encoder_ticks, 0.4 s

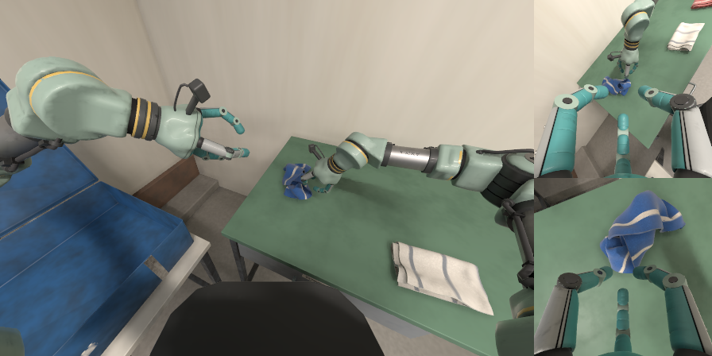R joints 93 44 -101 104 -125 66 -52, 593 -168 915, 42 25 -87, 21 -96 -17, 34, tips 0 -25 147, 22 13 146, -22 13 146. L joints 92 53 -61 132 -110 68 -80, 441 68 1170, 42 -74 -53, -86 -52 4, 50, tips 0 33 147, 28 -16 147, -28 -16 147. Torso joints 334. Base. Head 0 42. Camera 110 0 1375, 74 0 -67, 0 -100 0
3103,2546,903,3228,626,2795,1461,34,0,-25,147,22,13,146,-22,13,146,3099,2646,1358,3546,801,2826,1133,50,0,33,147,28,-16,147,-28,-16,147,334,0,0,2048,2049,2526

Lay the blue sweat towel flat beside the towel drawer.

3083,2487,898,3269,430,2854,1688,35,0,-26,147,22,13,146,-22,13,147,3099,2646,1358,3546,801,2826,1133,50,0,33,147,28,-16,147,-28,-16,147,334,0,0,2048,2049,2526
